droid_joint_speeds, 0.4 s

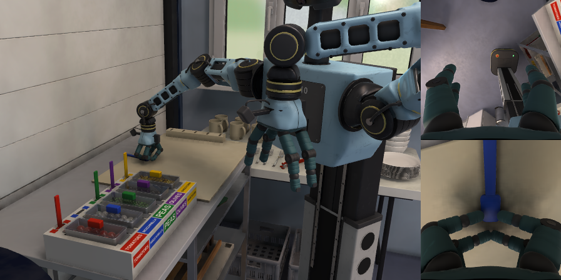R joints 70 95 -117 57 -59 53 -78, 219 -716 7, 0 0 -100, -87 -49 0, 17, tips 19 -17 108, 19 16 108, -19 6 109, -19 -6 109. L joints -11 131 33 126 -48 80 -42, 347 220 338, 0 0 -100, 0 -100 0, 112, tips 19 66 131, 19 -66 131, -19 -66 131, -19 66 131. Torso joints 784. Base. Camera 804 739 619, -49 -81 -32, -86 51 1

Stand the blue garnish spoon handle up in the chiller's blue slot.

[0.17, 0.41, 0.00, 0.72, -0.55, -0.08, 0.18, 0.98, 0.000, 0.000, 0.000, 0.000, 0.000, 0.000, 0.000, 0.000, 0.000, 0.000, 0.000, 0.000, 0.00, 0.00, 0.00, 0.00, 0.00, -0.01, 0.00, 0.00, 0.000, 0.000, 0.000, 0.000, 0.000, 0.000, 0.000, 0.000, 0.000, 0.000, 0.000, 0.000, 0.002, 0.000, 0.000, 0.000]
